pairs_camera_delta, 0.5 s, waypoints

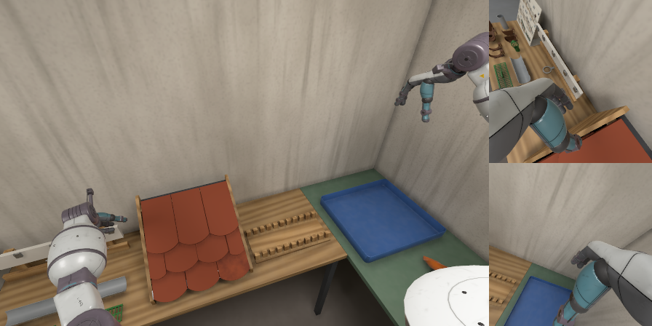R 626 -202 898, 5 79 61, -13 -60 79, 119, tips 21 -14 152, 30 130 154, 6 130 155. L -570 267 1066, 46 24 86, 84 -42 -33, 62, tips 21 -16 153, 30 -98 155, 6 -99 155. Base. Camera 1182, -5 -79 -61

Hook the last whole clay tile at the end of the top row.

R: position x=+0 y=-1 z=+0 thumb thumb_x=+0 thumb_y=+0 thumb_z=+0 | L: position x=-2 y=-1 z=-4 rotation rx=+0.0 ry=+0.1 rz=+0.0 grip=-1 thumb thumb_x=+0 thumb_y=-2 thumb_z=+0 index index_x=-1 index_y=+0 index_z=-1 middle middle_x=+1 middle_y=+0 middle_z=+0 | base forward=+0 left=+0 turn_left=+0.0
